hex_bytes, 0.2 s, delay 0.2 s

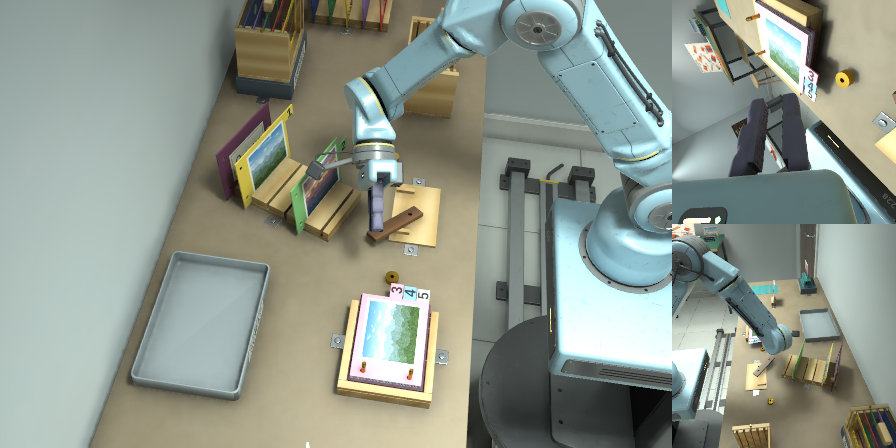R 88 943 746, 2 54 -84, -10 84 54, 15. Camera 1859, 2 78 62, 100 -3 0

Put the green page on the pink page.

86E82A6B679A87565CCAA
